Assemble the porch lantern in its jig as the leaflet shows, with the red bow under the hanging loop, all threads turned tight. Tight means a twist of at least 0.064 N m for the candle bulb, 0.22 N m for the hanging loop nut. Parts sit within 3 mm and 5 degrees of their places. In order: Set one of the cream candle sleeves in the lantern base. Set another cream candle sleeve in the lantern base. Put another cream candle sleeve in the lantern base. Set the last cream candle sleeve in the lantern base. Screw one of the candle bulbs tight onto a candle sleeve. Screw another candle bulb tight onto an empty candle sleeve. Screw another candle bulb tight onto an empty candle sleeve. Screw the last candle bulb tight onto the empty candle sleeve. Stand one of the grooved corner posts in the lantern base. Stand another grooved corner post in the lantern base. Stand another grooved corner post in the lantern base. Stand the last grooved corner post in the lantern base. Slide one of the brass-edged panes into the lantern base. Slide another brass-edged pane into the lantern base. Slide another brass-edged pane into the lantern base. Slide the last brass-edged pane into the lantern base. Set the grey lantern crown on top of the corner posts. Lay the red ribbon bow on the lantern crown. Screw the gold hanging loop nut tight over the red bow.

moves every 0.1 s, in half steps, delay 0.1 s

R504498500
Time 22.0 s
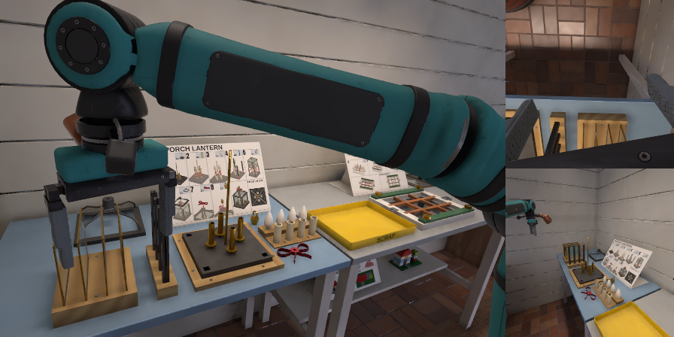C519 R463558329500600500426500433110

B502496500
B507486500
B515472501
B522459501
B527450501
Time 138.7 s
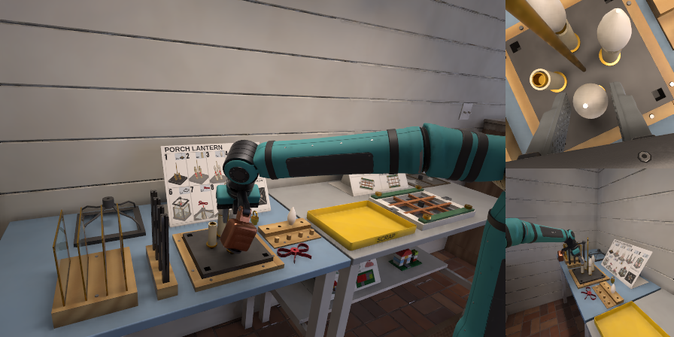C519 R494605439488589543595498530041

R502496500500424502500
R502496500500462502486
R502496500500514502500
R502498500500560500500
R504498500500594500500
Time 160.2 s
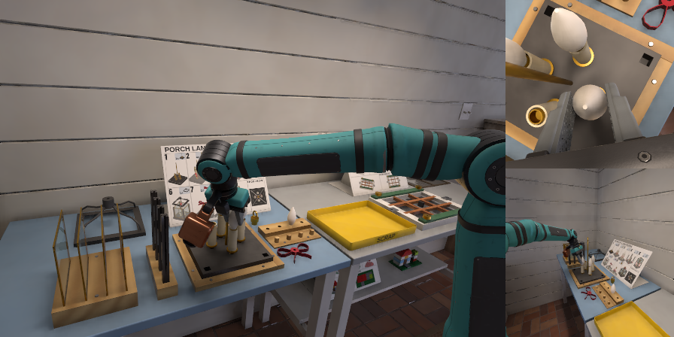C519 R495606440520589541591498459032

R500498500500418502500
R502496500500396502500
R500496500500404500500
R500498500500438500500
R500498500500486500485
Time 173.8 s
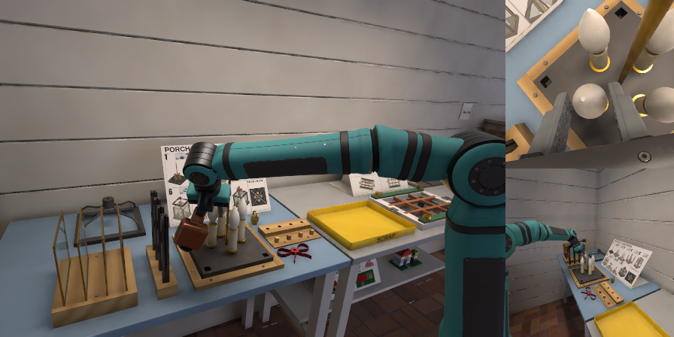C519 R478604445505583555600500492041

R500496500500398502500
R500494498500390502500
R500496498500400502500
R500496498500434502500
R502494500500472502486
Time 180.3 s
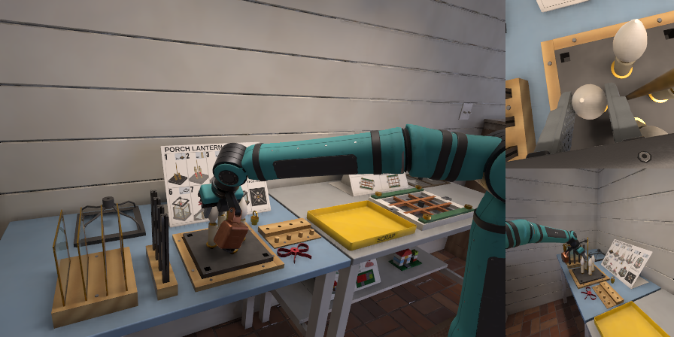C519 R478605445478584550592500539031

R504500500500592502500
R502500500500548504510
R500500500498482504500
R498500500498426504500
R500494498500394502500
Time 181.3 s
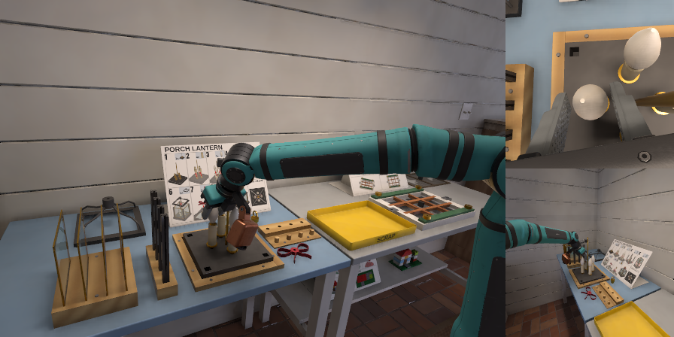C519 R477605445465584542578500563041

R504498500500570500500
R504500500500600500500
R504500500500616500500
R504500500500598502495
R502500500500560504510
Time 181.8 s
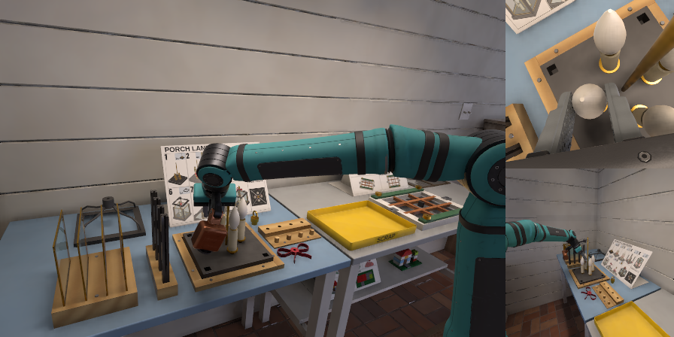C519 R478605445496583555600499508031

R500500500500494504500
R500498500498434504500
R500494498498396502500
R500494498500390502500
R498496498500402502500
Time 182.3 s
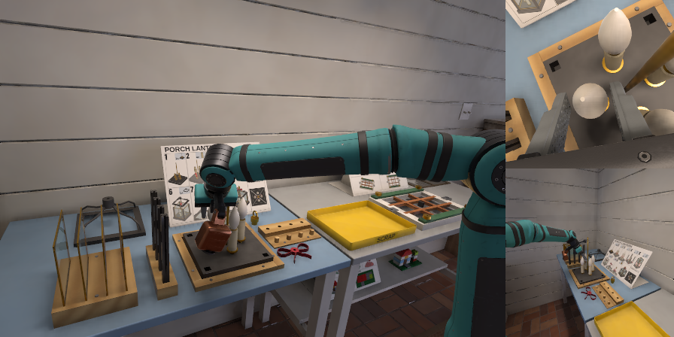C519 R478605445483584552595500531041

R500496498500434502500
R502496500500472502486
R504496500500522502500
R504498500500562500500
R504498502500596500500
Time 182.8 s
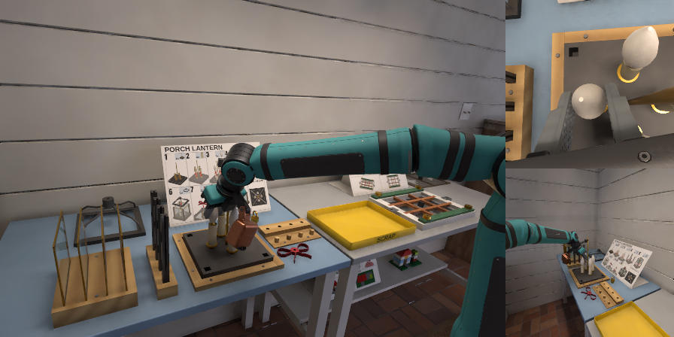C519 R478605445468583545582501557031

R504500502500614500495
R504500500500606502500
R502500500500568504500
R500500500500510504510
R498500500498446504500
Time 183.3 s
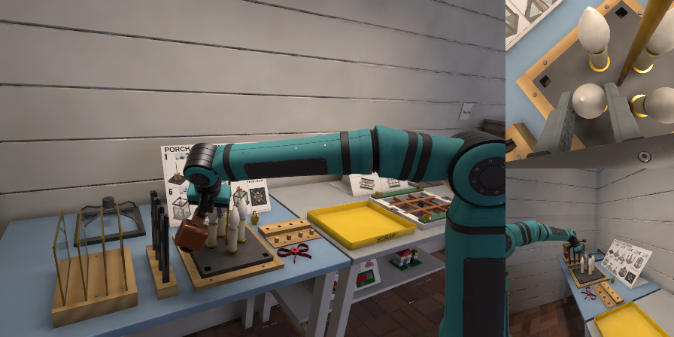C519 R479605445505583555600499492032

R498498500498402502500
R502494498498388502500
R500494498500396502500
R498496498500426504500
R500496500500464502486
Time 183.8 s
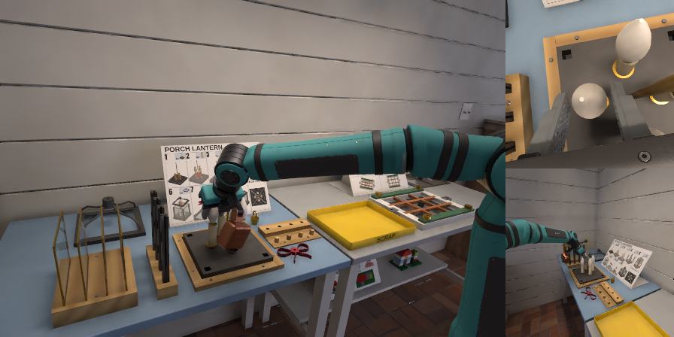C519 R478605445470584545583500556041

R502496500500514502500
R504498500500556500500
R504498500500590500500
R506498500500612502495
R504498500500610502500
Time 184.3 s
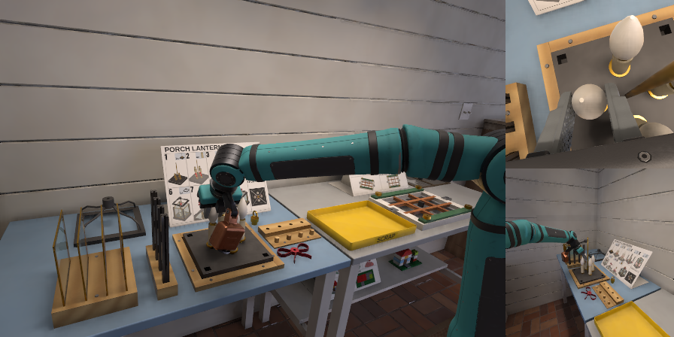C519 R478605445482584552594500533031

R504498498500576504500
R502498500500522504510
R498498500498456504500
R498498500498410502500
R500494498500390502500
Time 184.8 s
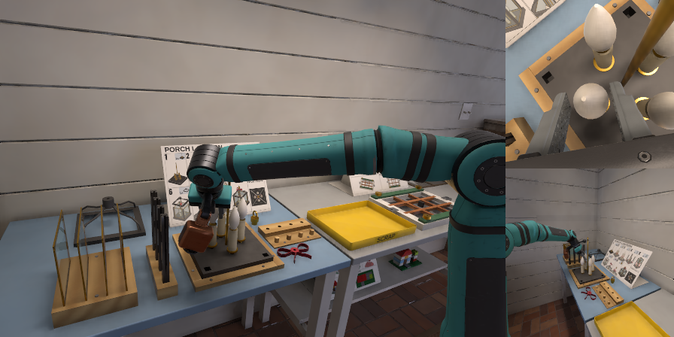C519 R478605445496584555600500507041

R500494498500394502500
R500496498502420502500
R500496500500456502486
R502498500500504502500
R504496502498548500500
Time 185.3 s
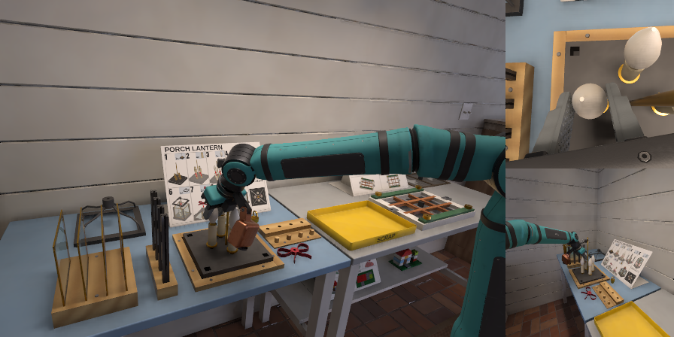C519 R478605445465583542578501563031

R504498502500584500500
R504498502500608500500
R504498500500614502495
R504498500500584502500
R502498500500536504510
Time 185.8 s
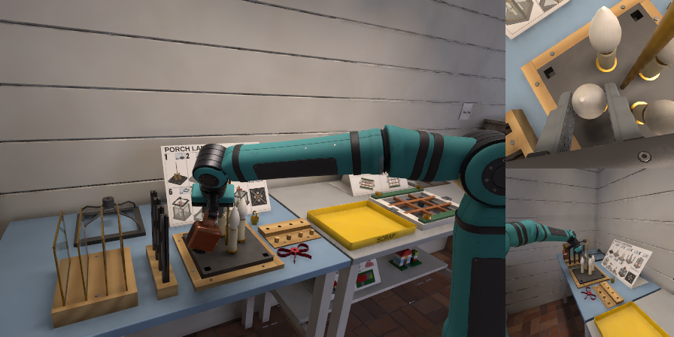C519 R478605445500584555600499502031

R500498500500468504500
R498498500500416504500
R500496498500392502500
R500494498500392502500
R498496498500414502500
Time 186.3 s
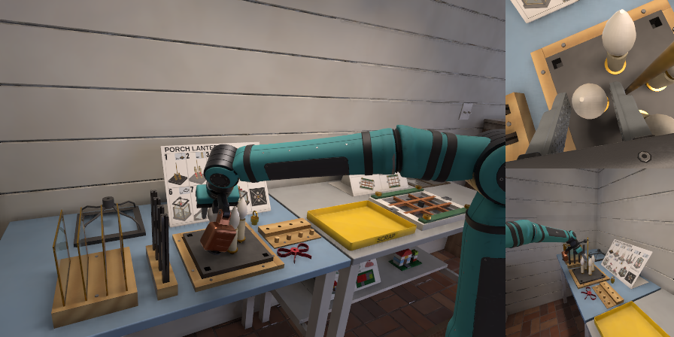C519 R478605445479584551593500537041

R500496500500448502500
R502496500500492502486
R504498500500540500500
R504498500500576500500
R504498500500604500500
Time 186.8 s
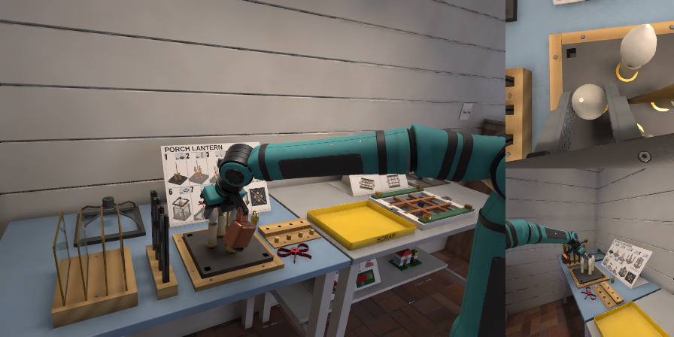C519 R478605445471584547585500552031

R506498500500616502495
R504498500500592502500
R502498500500552504500
hold
hold
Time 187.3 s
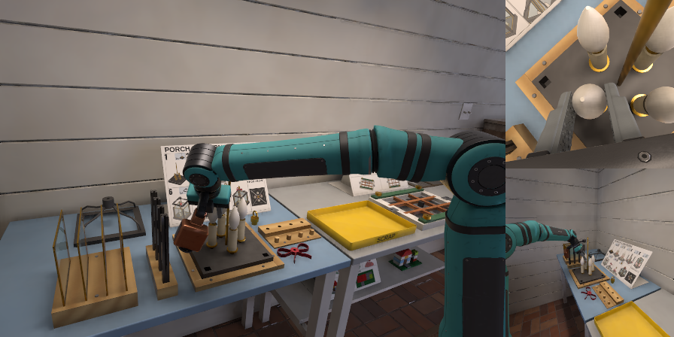C519 R479605445505583555600500491031

hold
R498500500498458502510
R496500498498414502500
R500498498500388502500
R502492498500390502500
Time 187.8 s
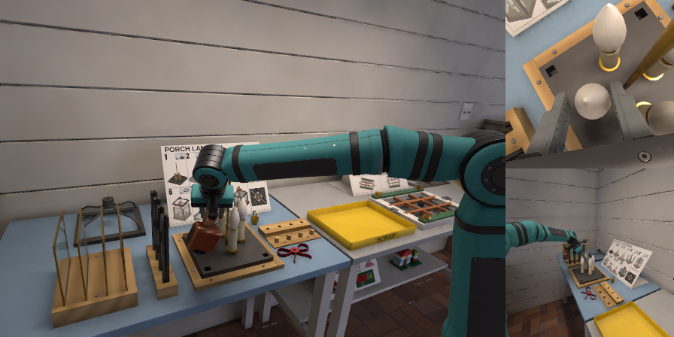C519 R478606445489584553598500521041

R500494498502412502500
R500496500500448502500
R502496500500494502486
R504498500500542500500
R504498500500576500500
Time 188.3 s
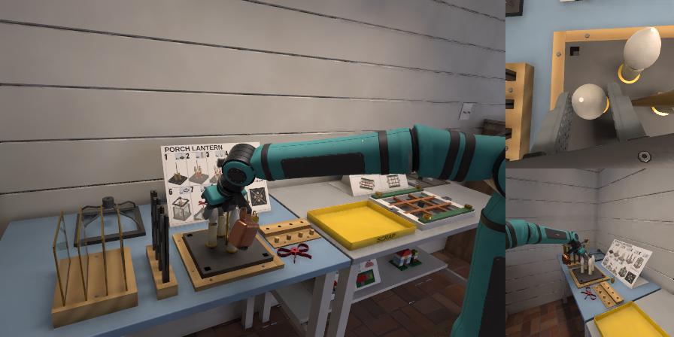C519 R478605445466584543580501560031

R504498500500604500500
R506500500500616502500
R504498500500592502495
R502500500500548504510
R500500500498480504500
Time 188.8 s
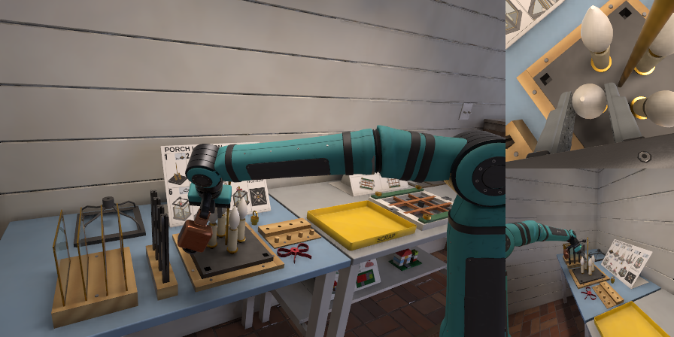C519 R479605445504583555600499494031

R498500500498424504500
R500494498500394502500
R500494498500390502500
R500496498500406502500
R500496500500440502500
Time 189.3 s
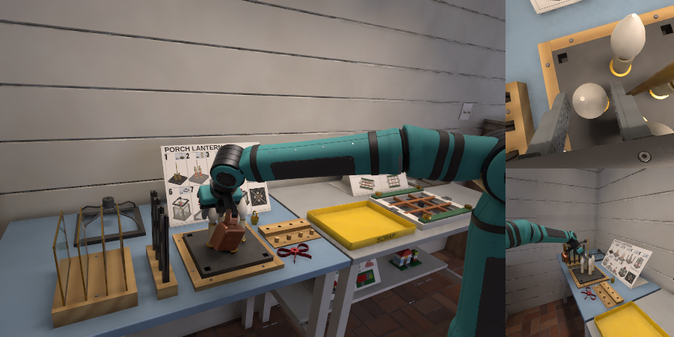C519 R478605445473584548587500549041

R502496500500482502486
R502496500500532500500
R504498500500570500500
R504498500500600500500
R506498500500618502495
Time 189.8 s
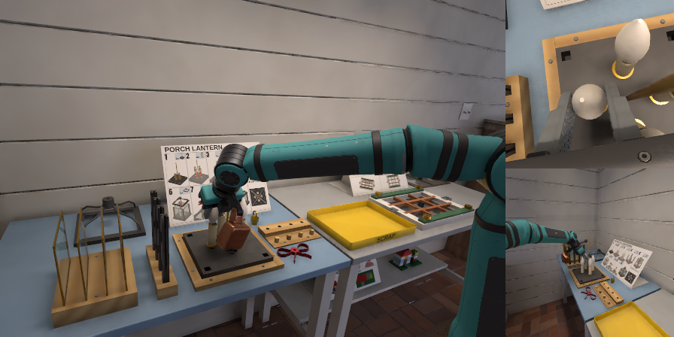C519 R478605445477584550591500542031

R504498500500600504500
R502500500500560504510
R500500500500494504500
R500500500498434502500
R500494498498396502500
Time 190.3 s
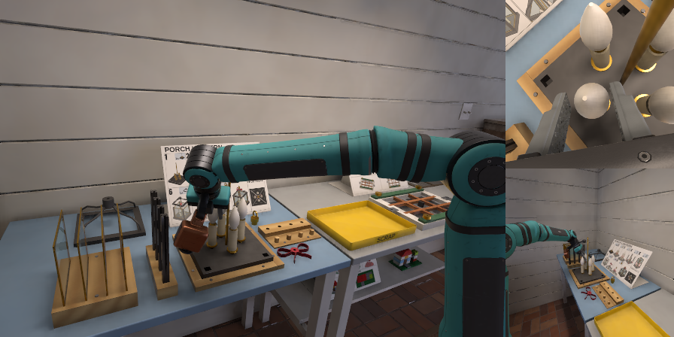C519 R478606445501583555600500498041

R500492498500390502500
R498494498500400502500
R500496498500434502500
R502496500500472502486
R504498500500524502500
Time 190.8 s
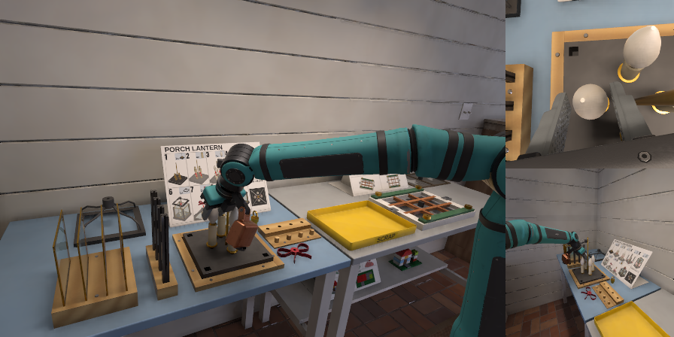C519 R477605445465584542578501563041

R504498502500562500500
R504500502500594500500
R504500500500614500500
R504500500500606502495
R502500500500570502500
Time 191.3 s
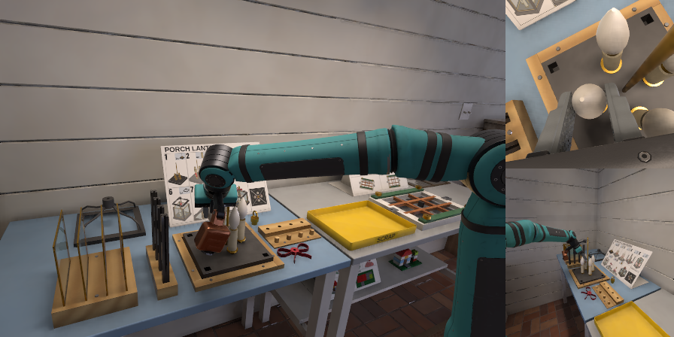C519 R478605445494583555599499512031

R500500500500510504510
R498500500498444504500
R500498500498402504500
R502494498498388504500
R500494498500396504500
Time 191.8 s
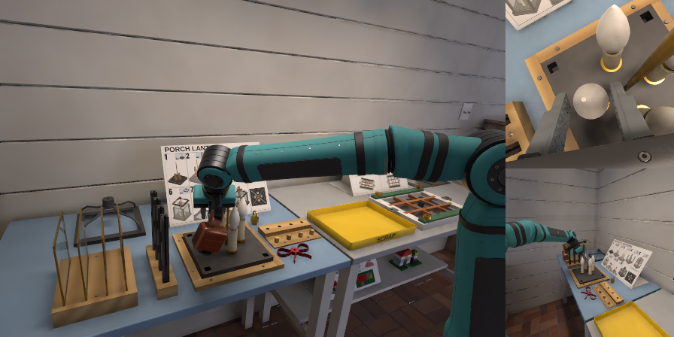C519 R478606445485584552596500527041

R498496498502426502500
R500496500502464502486
R502496500500514500500
R504498500498556500500
R504498500498590500500
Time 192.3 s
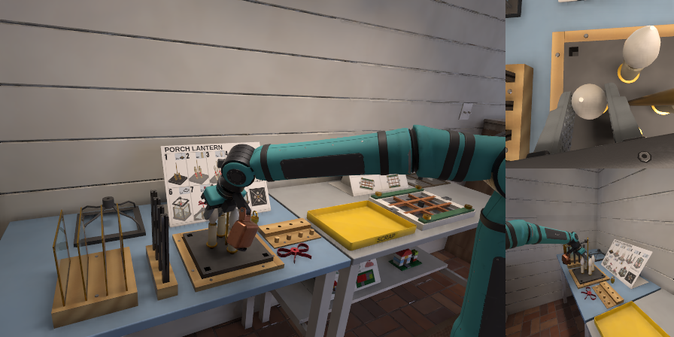C519 R478605445468584545581500558031

R504498500500612502500
R504498500500610502495
R504498500500576502500
R502498500500522504510
R498498500500456504500
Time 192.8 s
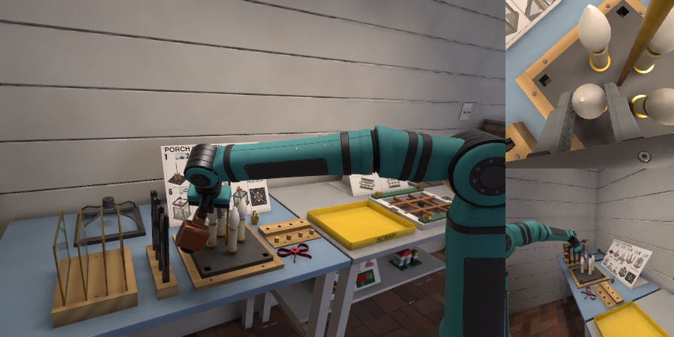C519 R479605445505584555600499492031

R498500500500410504500
R500496498500390502500
R500494498500392502500
R498494498500420502500
R500496500500456502486
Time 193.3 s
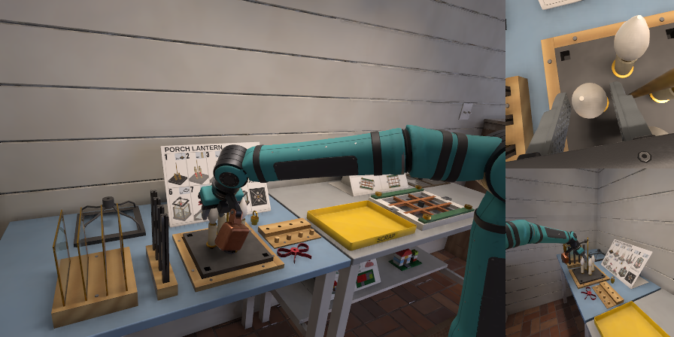C519 R478606445470584546584500554041

R502498500500504502500
R504498500500548500500
R504498500498584500500
R506498500498608500495
R506498500500614502500
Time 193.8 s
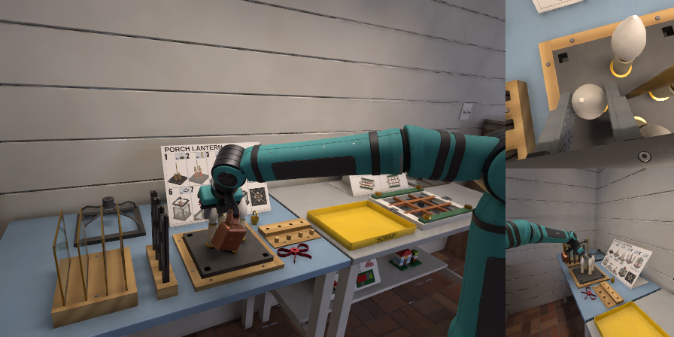C519 R478605445480584551593500536031

R504498500500584502500
R502498500500536504510
R498500500498468504500
R498500500498416504500
R500496498500392502500
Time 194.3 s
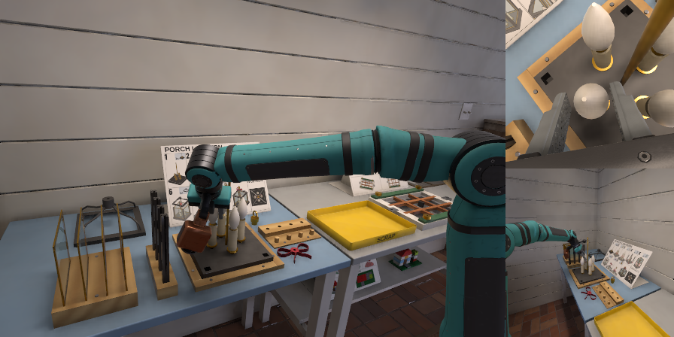C519 R478606445498584555600500504041

R500494498500392502500
R498496498502412502500
R500496500500448502500
R502496500500492502486
R504496500500542502500
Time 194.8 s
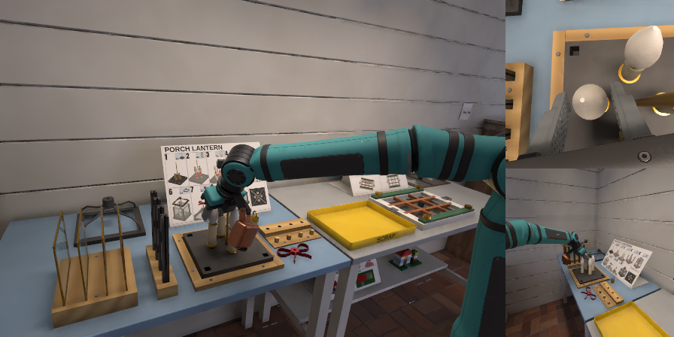C519 R478606445465584542577500563041

R504498500500576500500
R504500500500604500500
R506500500500616502500
R504500500500592502495
R502500500500552502500
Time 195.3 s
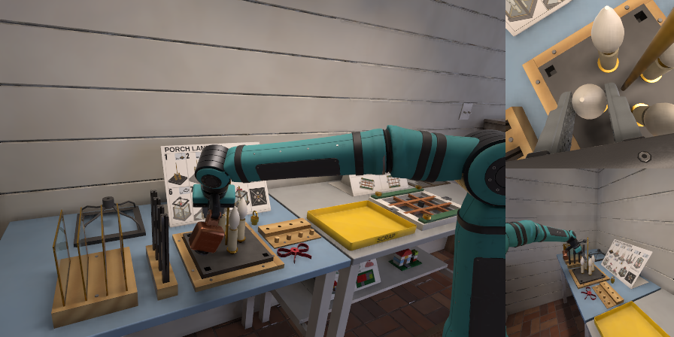C519 R478605445498583555600500504031

hold
hold
hold
R498500500500458502510
R496500498498414502500
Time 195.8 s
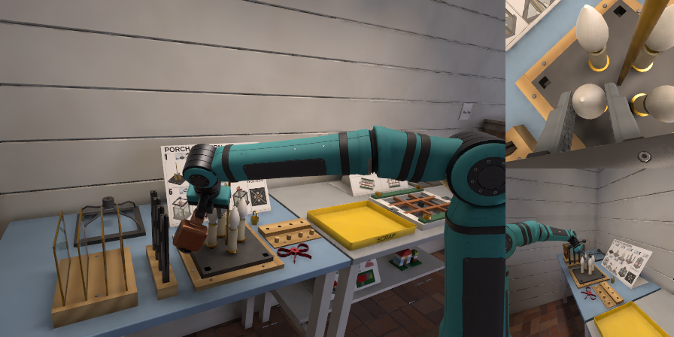C519 R479605445505583555600500491031

R500496498498388502500
R502492498500390504500
R500496498500412504500
R500496500500448502500
R502496500500494502486
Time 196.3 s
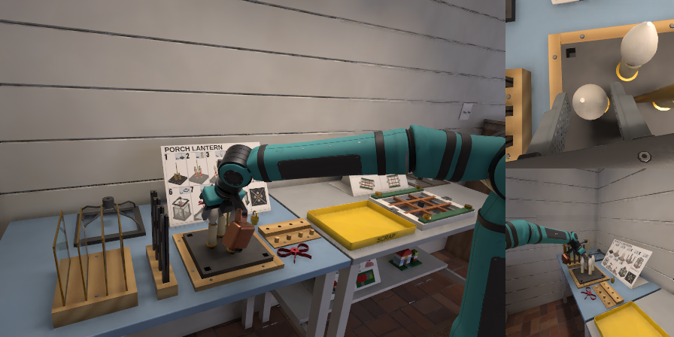C519 R477606445466584543580501560041

R504496502500542500500
R504500500500576500500
R506500500500604500500
R506500500500616502500
R504500498500592502495
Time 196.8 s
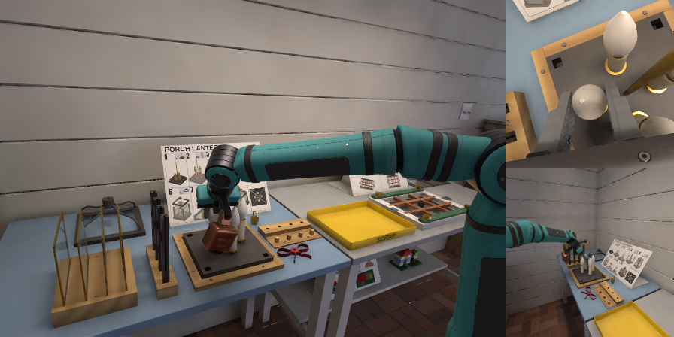C519 R478605445488583554597500522031

R502500498500548502510
R500500500498480504500
R498500500498424504500
R500494500498394502500
R500494498500390502500
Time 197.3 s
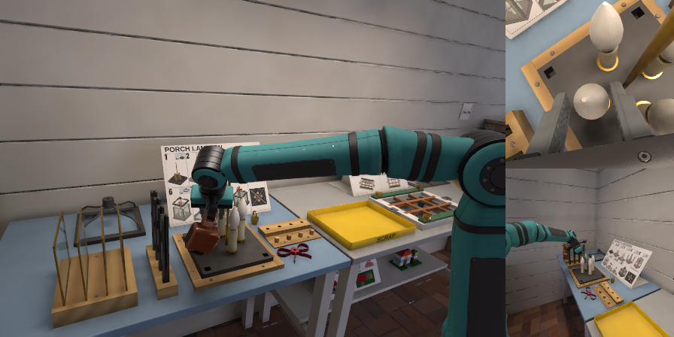C519 R478606445490584554598500517041

R500496498500406502500
R500496498502440502500
R502496500500482502486
R502496500500534500500
R504498502498570500500
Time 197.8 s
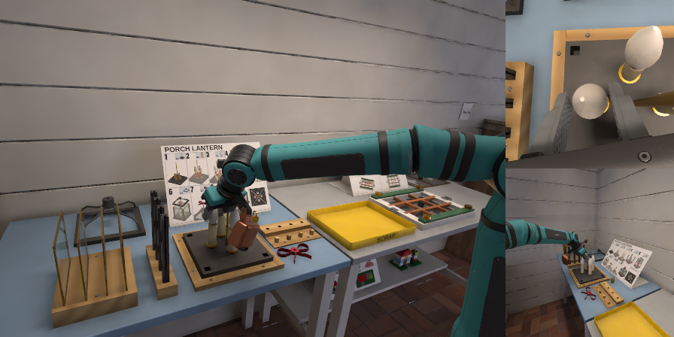C519 R478606445465583543578501562031

R504498502500600500500
R506498500500616502500
R504498500500600502495
R502498500500560502510
R500500500500494504500
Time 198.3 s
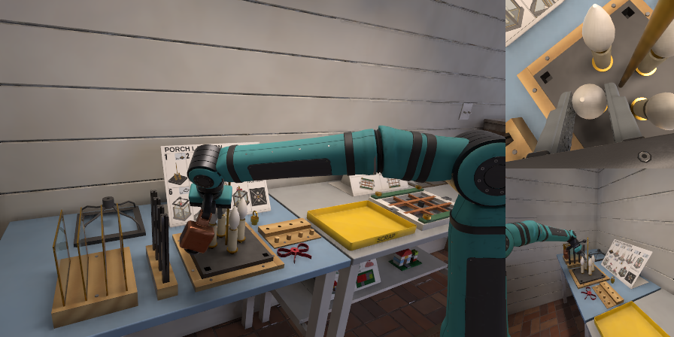C519 R479606445503583555600499495031

R498500500500434504500
R496500498498396504500
R498500498500390502500
R500498498500402500500
R502494498502434502500
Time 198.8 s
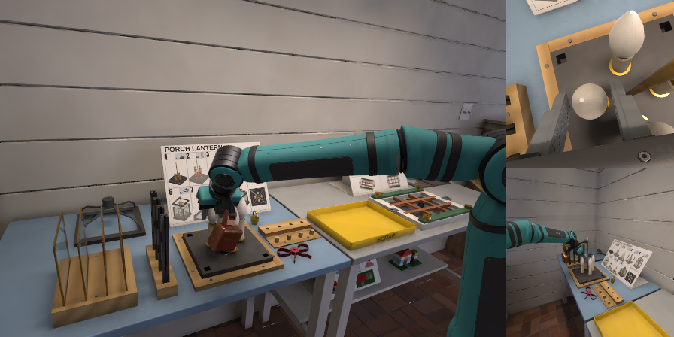C519 R478606445474584548589501546041

R502496500500472502486
R504496500500524500500
R504498502498564500500
R504498502500596500500
R506500502500614502495
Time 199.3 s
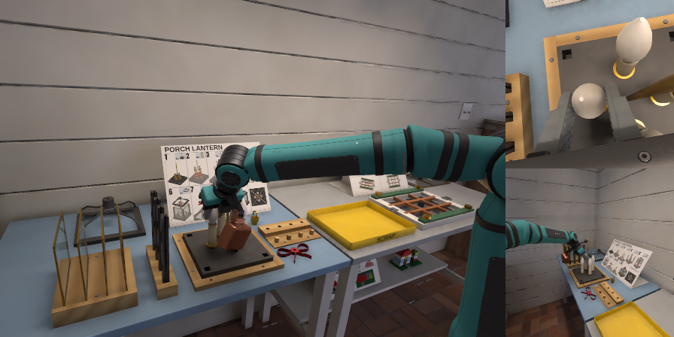C519 R478606445475584549589500545031

R504498500500604502500
R502500500500568502500
R500500500498508504510
R498500500498446504500
R500498500498402502500
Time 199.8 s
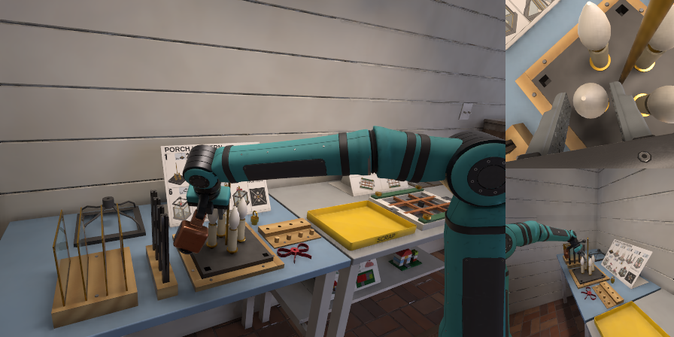C519 R478606445502584555600500496041

R500494498500390502500
R500494498502396502500
R498496498502426504500
R500496500500462502486
R502496500500514502500
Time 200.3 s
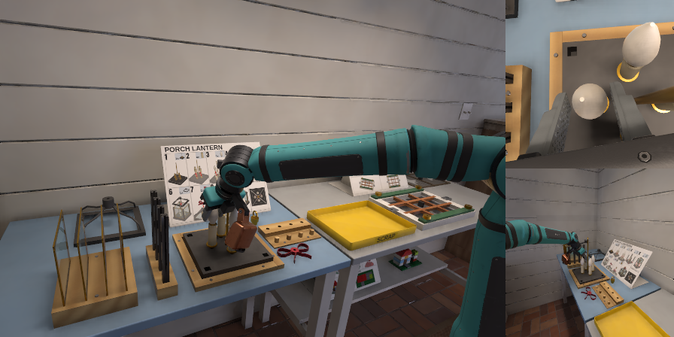C519 R478606445465583543578500562040

R504498502498556500500
R504498502500590500500
R506498502500612500500
R504498500500612502495
R502498500500578504500
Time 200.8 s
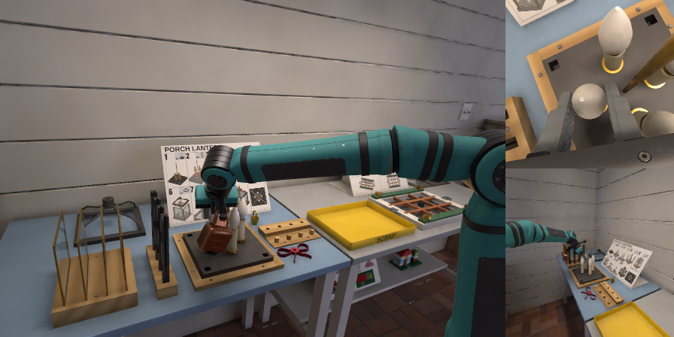C519 R478606445492584554599499515031

R500498500500524504510
R498498500500456504500
R498500500498408502500
R500496498500390502500
R500494498500392502500
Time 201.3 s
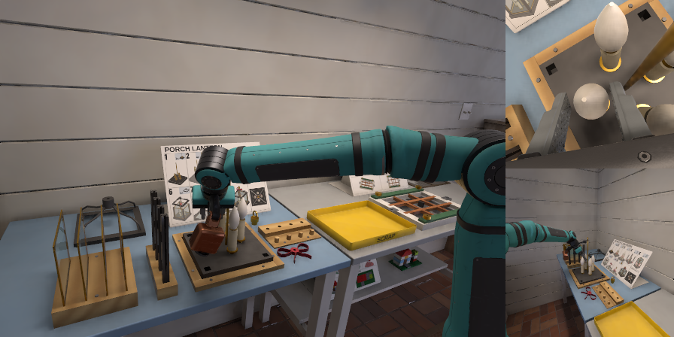C519 R478606445487584553597500524041

R498496498500420502500
R500496500500456502486
R502496500500504502500
R504496500500548502500
R506498500500584500500
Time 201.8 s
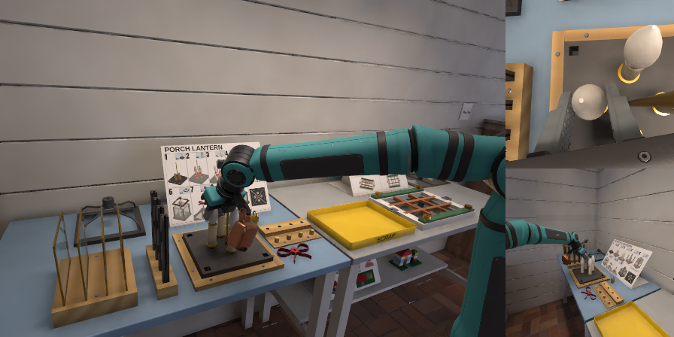C519 R478606445467583544580500559031

R506498500500608500500
R506498500500614502495
R504498498500584502500
R502498498500536504510
R498498500498468504500
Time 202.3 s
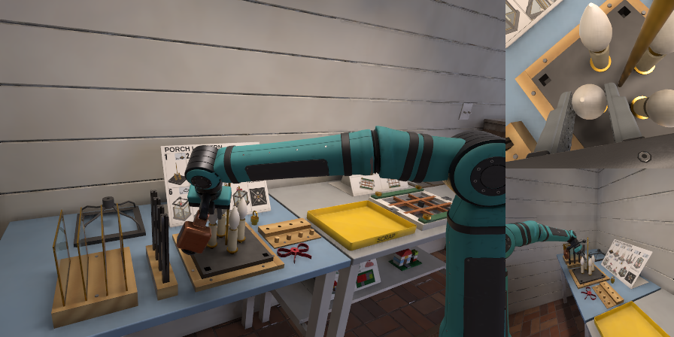C519 R479606445505583555600499493031

R498498500498416504500
R500496500498392502500
R500494498500392502500
R498496498500414502500
R500496498500448502500
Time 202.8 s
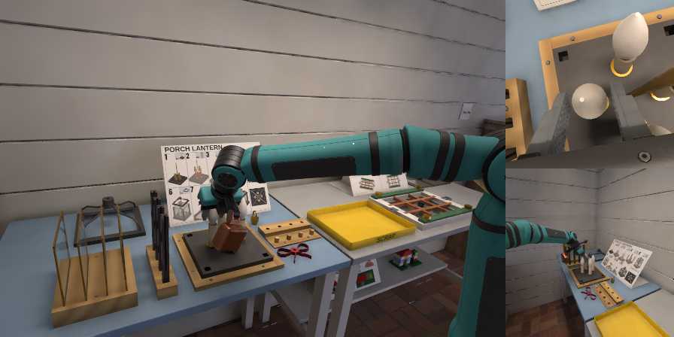C519 R478606445472584547586500551041

R502496500500492502486
R504496500500540502500
R504498502500576500500
R504498502500604500500
R504498500500616502500
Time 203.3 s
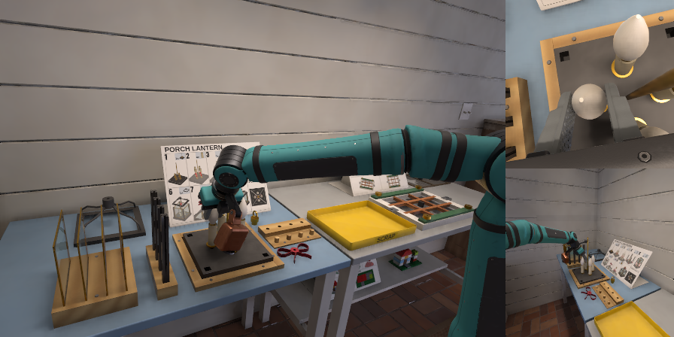C519 R478606445478584550592500540031

R504498500500594502495
hold
hold
R500500500500502504500
hold
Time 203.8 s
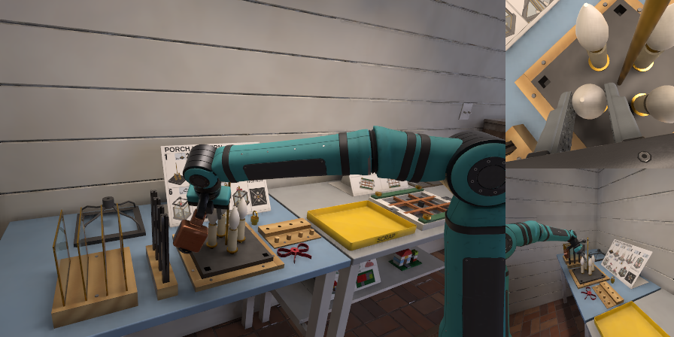C519 R479606445505584555600500491031

hold
R498500500500458502510
R496500500500414502500
R500496498500388502500
R504492498500390502500
R500494498500412502500
